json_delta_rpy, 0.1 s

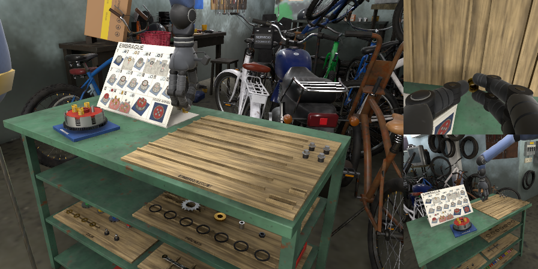R 762 -212 120, 1 -1 -100, -96 27 -1, 4, tips 0 -14 176, 15 12 178, -15 13 178. Base. Camera -170 -511 403, 90 24 -37, 25 -97 0

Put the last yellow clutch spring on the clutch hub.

{"arm": {"position": {"x": -0.5, "y": 28.0, "z": 0.2}, "rotation": {"roll": 0.0, "pitch": -0.1, "yaw": 4.6}, "grip": 0.00}}
